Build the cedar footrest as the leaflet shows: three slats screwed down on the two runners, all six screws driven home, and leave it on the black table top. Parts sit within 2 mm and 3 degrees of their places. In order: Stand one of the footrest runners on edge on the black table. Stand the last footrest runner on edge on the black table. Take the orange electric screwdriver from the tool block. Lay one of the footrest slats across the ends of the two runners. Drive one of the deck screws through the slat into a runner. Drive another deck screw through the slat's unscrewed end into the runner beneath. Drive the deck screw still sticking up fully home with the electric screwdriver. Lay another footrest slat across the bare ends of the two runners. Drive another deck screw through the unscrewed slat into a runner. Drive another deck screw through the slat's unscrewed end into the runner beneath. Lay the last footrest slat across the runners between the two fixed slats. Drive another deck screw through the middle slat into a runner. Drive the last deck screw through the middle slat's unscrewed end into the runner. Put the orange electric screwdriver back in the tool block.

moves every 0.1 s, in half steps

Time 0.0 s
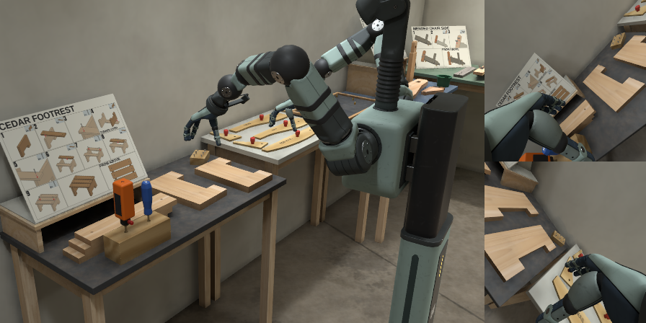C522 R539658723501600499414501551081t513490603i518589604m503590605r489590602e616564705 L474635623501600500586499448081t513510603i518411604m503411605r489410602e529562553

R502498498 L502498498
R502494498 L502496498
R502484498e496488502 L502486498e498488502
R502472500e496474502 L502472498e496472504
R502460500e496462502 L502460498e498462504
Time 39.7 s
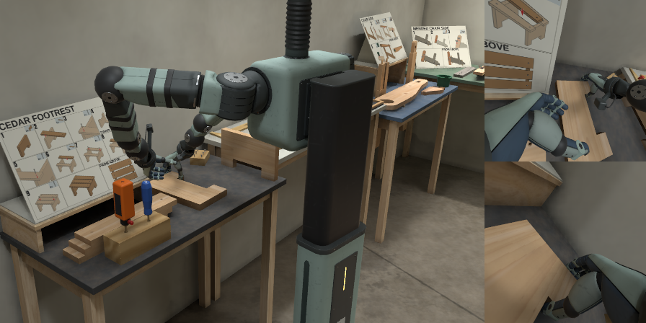C522 R438702702500600500418500557057t513503605i517573606m503574606r489573602e509604680 L441670654575539553565439455062t513498605i518423605m503423606r489423602e423581573

R504498498t501523498i500493500m500496499r501498500
Rt502532495i500488500m500492499
Rt502530495i500487499r500496500
Rt502530495i500485499m500490499
hold
R502490498502500504500t502530494m500490498
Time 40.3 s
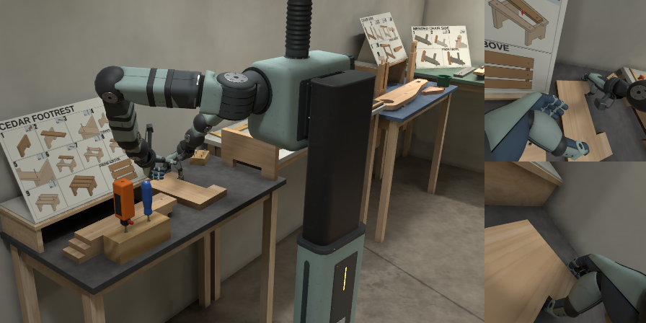C522 R438702702500600500418500557054t513506605i517573606m503574606r489574602e509604680 L441670654575539553565439455062t513498605i518423605m503423606r489423602e423581573

R504478498506500508500
R508460496511500516500
R512440494517500525500
R514430490519500529500 L504498500500498500500
R518430489519500529500
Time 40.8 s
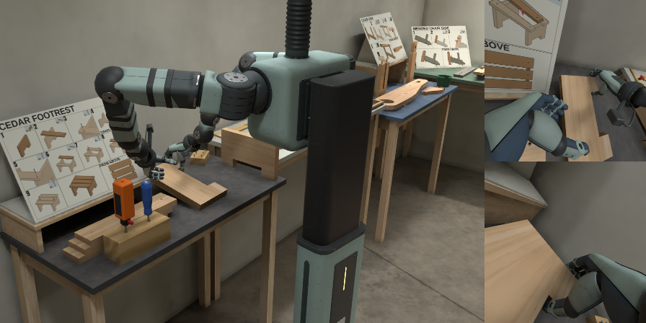C522 R440689701480597513420476555054t513506605i517573606m503574605r489574602e510591684 L441670654574539554565438455062t513498605i518423605m503423606r489423602e423581573

R520432487521500529500
R523434485521500529500
R527438483519500529500e510474512
R531440479519500531500
R535444479521502529500
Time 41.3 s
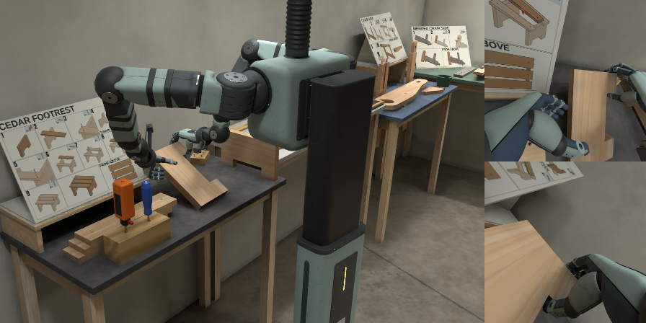C522 R446672697455584530430446547054t513506605i517573606m503573605r489574602e512581687 L441670654574539554565438455062t513498605i518423605m503423606r489423602e423581573

R537448477521502529500
R539450473519500531500
R541454471519500529500
R537462475517500525500
R527474483511500518500
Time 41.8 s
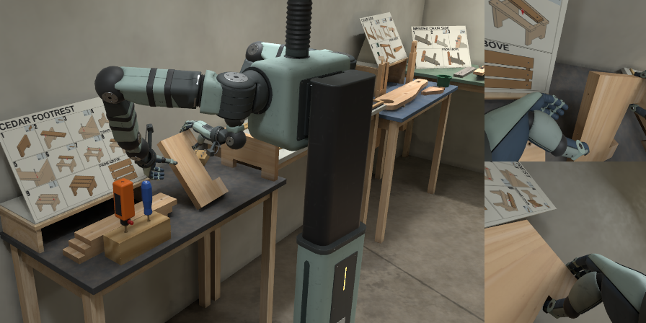C522 R455660690437565543447424536054t513506605i517573606m503573605r489574602e515584692 L441670654574539554565438455062t513498605i518423605m503423606r489423602e423581573

R516484491508500512500
L502498498
hold
hold
hold
L512500506
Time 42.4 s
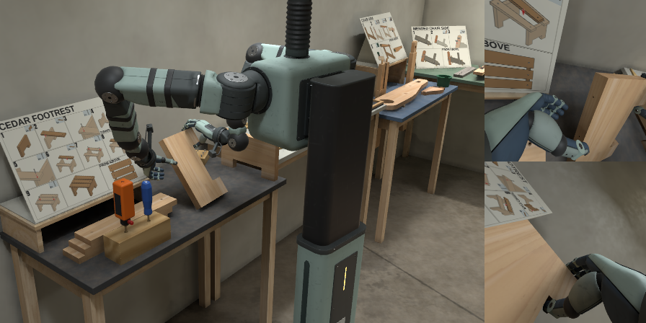C522 R456658690435561545449421534054t513506605i517573606m503573605r489574602e515585693 L441670654574539554565438455062t513498605i518423605m503423606r489423602e423581573

L522504513502500500500
L531510517504500500500
L537512521
L537514523
L535516523
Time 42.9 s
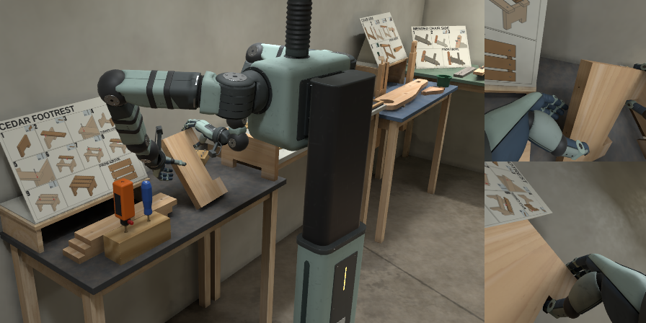C522 R456658690435561545449421534054t513506605i517573606m503573605r489574602e515585693 L449673659574538555565439454062t513498605i518423605m503423606r489423602e423584579

L533514523
L529512521
L523510515e503516518
L518504509e502512508
L510502502
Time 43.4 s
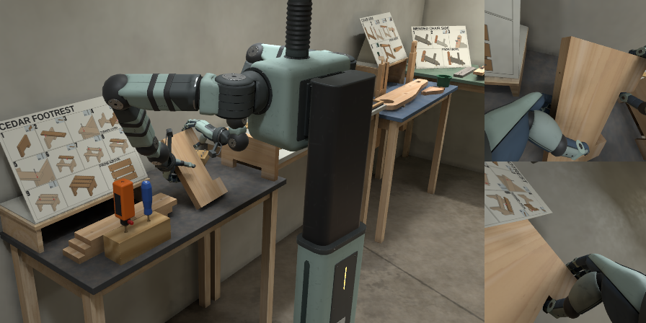C522 R456659690435561545449421534054t513506605i517573606m503573605r489574602e516586693 L455677664574538555565439454062t513498605i518423605m503423606r489423602e424588584

L504500500
hold
Lt500499500i499502500m500502500r500501500
Lt500496500i499506500m500505500r500505500
Lt500492500i500509500m500508500r500508500
Lt500490500i500510500m500510500r500510500
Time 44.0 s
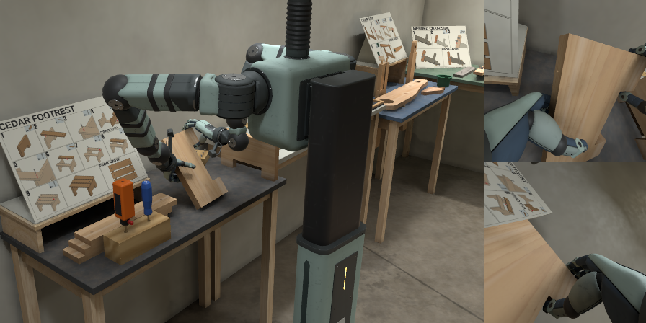C522 R456659690435561545449421534054t513506605i517573606m503573605r489574602e516586693 L455677664574538555565439454050t513492605i518431605m503430606r489429602e424589585

Lt500489500i500511500m500511500r500511500
Lt500490500i500511500m500511500r500511500
Lt500490500i500511500m500511500r500511500
Lt500490500i500511500m500511500r500511500
Lt500490500i500499500m500504500r500506500
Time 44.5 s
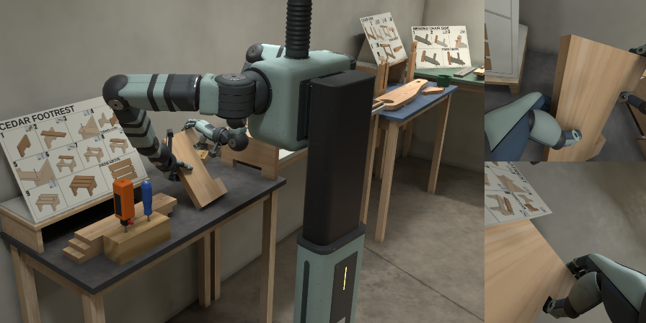C522 R456658690435561545449421534054t513506605i518573606m503573605r489574602e516586693 L455677664574538555565439455022t513479605i518445606m503445606r489445603e424589585

Lt500497499i500502499m500501499r500502499
Lt501490496i500506497m500502497r500504499
Lt502483493i500512496m501506496r501505498
Lm501506497r501504499
Lt502482494i499512497m500507498r501504499
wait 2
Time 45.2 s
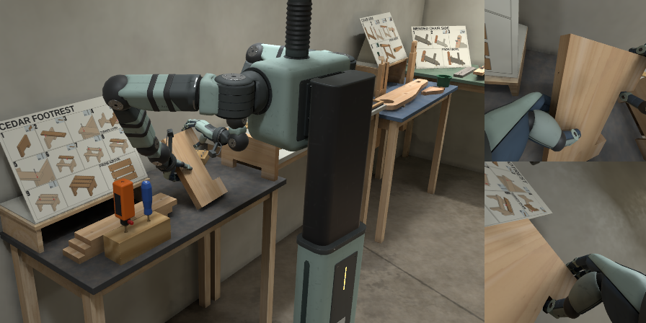C522 R456659690435561545449421534054t513506605i518573606m503573605r489574602e515586693 L455677664574538555565439454020t513478604i517445605m503445605r490445603e424589585

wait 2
R502498500t501516499i499493500m500495500r500498500
Rt500499500i500499500m500499500r500499500
Ri500501500m500501500r500501500
hold
Rt500501500i500502500m500502500r500502500
Rt500501500i500502500m500502500r500502500
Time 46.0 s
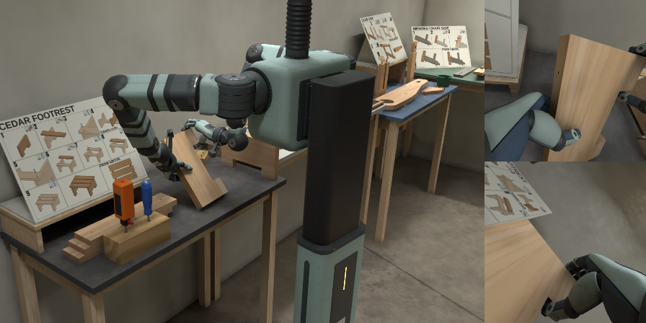C522 R456658690435561545449421534059t513503604i517574606m503575605r489575602e515586693 L455677664574538555565439454020t513478604i517445605m503445605r490446602e424589585

Rt500497500i500505500m500505500r500505500
Rt500492500i500509500m500508500r500508500
Rt500488499i500511499m500510500r500509500
Rt500493500r500508500
Rt500498500m500503500r500504500 Lt499482495m501505499r500503499
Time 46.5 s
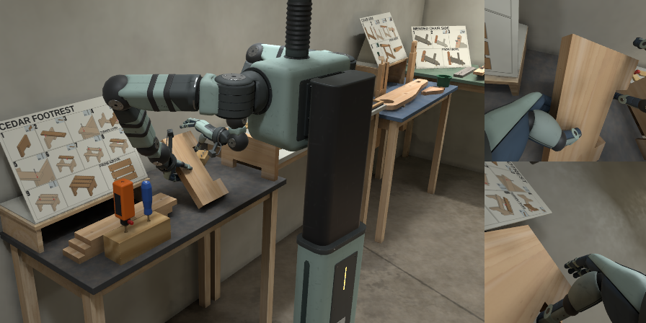C522 R456658690435561545449421535081t512492604i517587605m503586605r489586603e516586693 L455677664574538555565439455020t514477604i517445605m503446605r490447602e424589585

Ri500499500r500500499
R508496496
R516488491t500501500
R529476485
R539466481500502498500 L504496500
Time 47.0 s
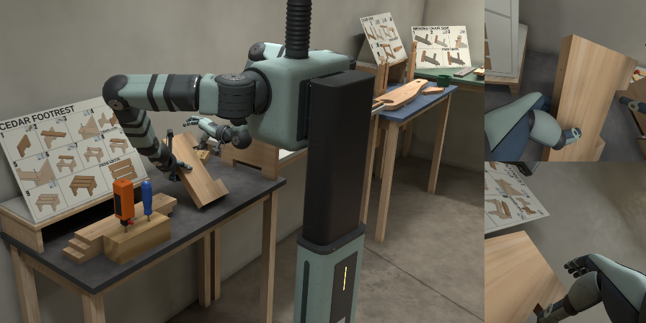C522 R460655688435561545449421535079t513493604i517585605m503586605r489585602e518585695 L455677664574538555565439455020t514477604i517444606m503445606r490447602e424589585

R535470483 Le498506490
R518484491 Le497518476
Lt498483494e497528468
Le499534466
Le499530464
